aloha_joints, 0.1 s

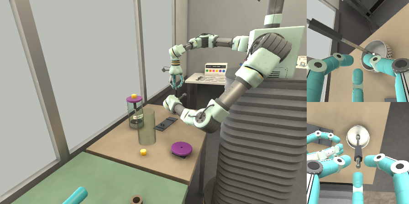R joints 98 25 -107 91 124 -91 -154, 534 -118 209, 0 0 -100, -44 -90 0, 26, tips 0 -21 146, 18 10 145, -18 10 145. L joints 32 20 -47 85 102 -50 22, 525 -60 97, 22 -91 -35, -93 -9 -36, 20, tips 0 19 145, 14 -9 144, -15 -9 144. Torso joints 440. Base. Camera 164 1010 520, 42 -84 -34, -90 -43 -5
[0.566, 0.354, -0.819, 1.481, 1.785, -0.872, 0.391, 0.14, 0.000, 0.019, 0.145, 0.014, -0.009, 0.144, -0.015, -0.009, 0.144, 1.716, 0.440, -1.874, 1.581, 2.167, -1.586, -2.679, 0.18, 0.000, -0.021, 0.146, 0.018, 0.010, 0.145, -0.018, 0.010, 0.145, 0.440, 0.000, 0.000, 0.000]

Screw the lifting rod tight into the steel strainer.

[0.651, 0.345, -0.902, 1.428, 1.728, -0.975, 0.382, 0.16, 0.000, 0.022, 0.146, 0.019, -0.011, 0.146, -0.019, -0.011, 0.146, 1.654, 0.437, -1.873, 1.576, 2.096, -1.552, -2.695, 0.23, 0.000, -0.024, 0.147, 0.021, 0.012, 0.147, -0.021, 0.012, 0.147, 0.440, 0.000, 0.000, 0.000]
